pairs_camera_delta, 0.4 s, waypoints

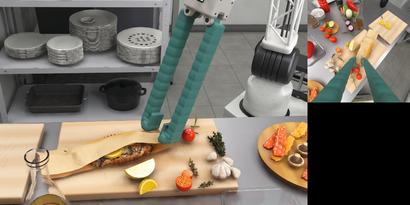R 16 54 838, -32 88 35, -67 -47 57, 30. Camera 573, 4 -83 -55

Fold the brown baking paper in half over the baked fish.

position x=+10 y=-48 z=-31 rotation rx=-1.7 ry=+6.7 rz=+2.4 grip=+28
